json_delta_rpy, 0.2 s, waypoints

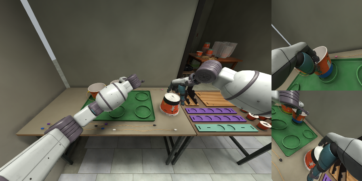R 709 -268 1024, -1 0 -100, 94 34 -1, 85, tips 22 -14 152, 22 130 153, 8 55 94. L 914 116 955, 30 24 -93, -74 -56 -38, 0, tips 22 -50 153, 34 -68 154, 9 -68 154. Base. Head 0 35. Camera 223 0 1413, 82 0 -57, 0 -100 0

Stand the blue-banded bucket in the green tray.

{"right": {"grip": 0.66, "thumb": {"thumb_x": -1.0, "thumb_y": 7.0, "thumb_z": 2.0}, "index": {"index_x": -1.0, "index_y": -6.0, "index_z": 2.0}, "middle": {"middle_x": -0.1, "middle_y": -0.2, "middle_z": -0.4}}, "left": {"position": {"x": 0.0, "y": -2.3, "z": -5.1}, "rotation": {"roll": -1.0, "pitch": 0.0, "yaw": 0.0}, "thumb": {"thumb_x": -0.7, "thumb_y": -7.3, "thumb_z": -2.2}, "index": {"index_x": -1.2, "index_y": 3.5, "index_z": -1.2}, "middle": {"middle_x": -0.4, "middle_y": 4.1, "middle_z": -1.9}}, "base": {"forward": -0.1, "left": 0.0, "turn_left": 0.0}}
